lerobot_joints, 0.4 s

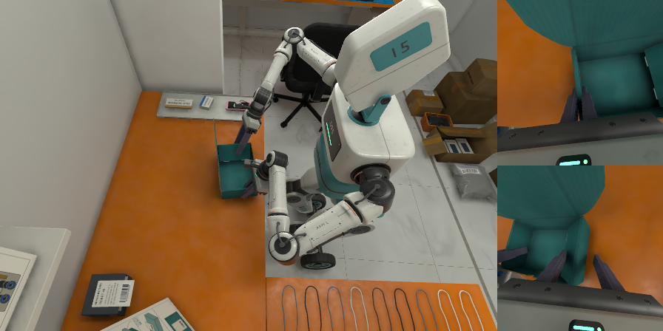R joints 96 57 -114 122 -112 41 71, 462 -133 793, 36 41 -84, 14 -91 -38, 68. L joints 69 29 -86 122 -134 98 97, 432 91 777, 42 6 -90, 14 -99 0, 9. Torso joints 268. Base. Camera 461 603 1793, -4 -54 -84, -100 -1 5
{"right_j1.pos": 96.0, "right_j2.pos": 56.9, "right_j3.pos": -113.9, "right_j4.pos": 122.5, "right_j5.pos": -112.1, "right_j6.pos": 41.4, "right_j7.pos": 70.7, "right_grip.pos": 53, "left_j1.pos": 69.1, "left_j2.pos": 29.3, "left_j3.pos": -85.7, "left_j4.pos": 122.3, "left_j5.pos": -133.8, "left_j6.pos": 98.1, "left_j7.pos": 96.9, "left_grip.pos": 7, "t1.pos": 267.8, "forward.pos": 0.0, "left.pos": 0.0, "turn_left.pos": 0.0}

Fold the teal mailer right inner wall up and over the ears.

{"right_j1.pos": 98.5, "right_j2.pos": 43.1, "right_j3.pos": -115.6, "right_j4.pos": 123.2, "right_j5.pos": -121.6, "right_j6.pos": 60.4, "right_j7.pos": 83.7, "right_grip.pos": 53, "left_j1.pos": 69.2, "left_j2.pos": 29.3, "left_j3.pos": -85.4, "left_j4.pos": 122.3, "left_j5.pos": -133.4, "left_j6.pos": 98.2, "left_j7.pos": 96.8, "left_grip.pos": 0, "t1.pos": 266.4, "forward.pos": 0.0, "left.pos": -0.1, "turn_left.pos": 0.0}
